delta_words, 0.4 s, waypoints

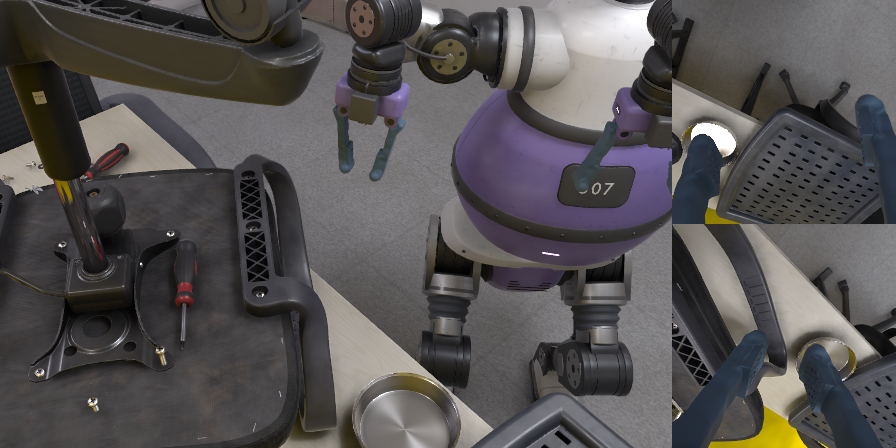R 41 598 729, -9 99 -13, 94 4 -34, 26. L 367 554 645, 0 100 0, 100 0 -6, 100. Camera 895, 1 70 71, 100 -1 0

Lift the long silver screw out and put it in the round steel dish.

R left 108 down 24 near 104 tipnear 7 cw 12 tipleft 4 L right 0 tipaway 0
